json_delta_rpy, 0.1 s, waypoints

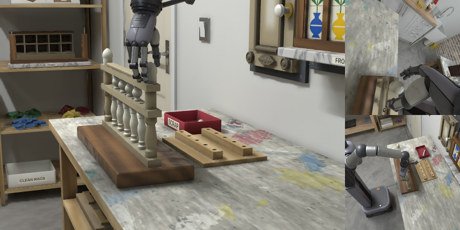R 505 -356 239, 21 23 -95, -65 -69 -31, 62, tips 13 2 105, 20 76 105, 5 76 105, -9 34 55. Base. Camera 162 -1399 364, 35 92 -20, 94 -35 0

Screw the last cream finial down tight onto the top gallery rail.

{"arm": {"position": {"x": -2.9, "y": 0.4, "z": 31.0}, "rotation": {"roll": -0.1, "pitch": -0.1, "yaw": 0.4}, "thumb": {"thumb_x": 0.1, "thumb_y": 0.1, "thumb_z": 0.0}, "index": {"index_x": 0.0, "index_y": 0.2, "index_z": 0.0}, "middle": {"middle_x": -0.1, "middle_y": 0.4, "middle_z": -0.2}, "ring": {"ring_x": 0.0, "ring_y": 0.0, "ring_z": 0.1}}, "base": {"forward": 0.6, "left": 0.1, "turn_left": 0.0}}
